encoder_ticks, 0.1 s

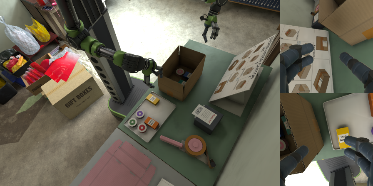R joints 7 -22 113 46 -70 92, 401 -175 202, 25 5 -97, -36 -92 -14, 60, tips 0 -39 145, 12 38 147, -12 38 147. L joints 22 30 43 25 -97 -78, 588 239 206, 25 -87 -43, -61 20 -76, 44, tips 0 31 145, 12 -29 146, -12 -30 146. Torso joints 821. Base. Camera 698 -684 1007, -36 41 -84, 88 44 -16
2131,1801,3330,2570,1247,3099,60,0,-39,145,12,38,147,-12,38,147,2296,2385,2536,2334,943,1163,44,0,31,145,12,-29,146,-12,-30,146,821,0,0,2048

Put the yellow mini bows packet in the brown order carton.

2181,1785,3221,2586,1292,2956,60,0,-39,145,12,39,147,-12,38,147,2296,2386,2533,2334,944,1163,44,0,32,145,12,-30,147,-12,-30,146,821,0,0,2048
